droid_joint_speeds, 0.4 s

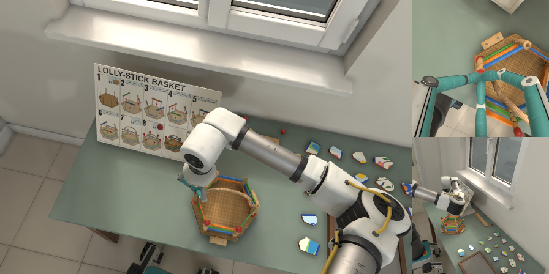R joints 68 29 -86 111 -111 91 -19, 374 -2 140, 1 1 -100, 17 -99 0, 0, tips 0 -4 200, 7 4 200, -6 4 200. Torso joints 413. Base. Camera 115 -76 972, 46 12 -88, 36 -93 6

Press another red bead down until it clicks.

[-0.02, -0.01, -0.02, -0.03, -0.03, -0.03, -0.02, 1.00, 0.000, 0.016, -0.007, -0.018, -0.011, -0.008, 0.019, -0.011, -0.008, -0.001, 0.000, 0.000, 0.000]
